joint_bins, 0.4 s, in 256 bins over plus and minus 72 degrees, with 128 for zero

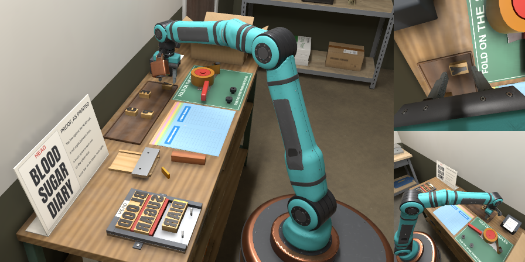R joints 54 21 85 0 74 -120, 533 -642 51, 0 0 -100, -92 39 0, 55. Camera 662 1046 942, -13 -81 -57, -99 14 2

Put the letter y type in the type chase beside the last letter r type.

128 129 130 128 126 128 128
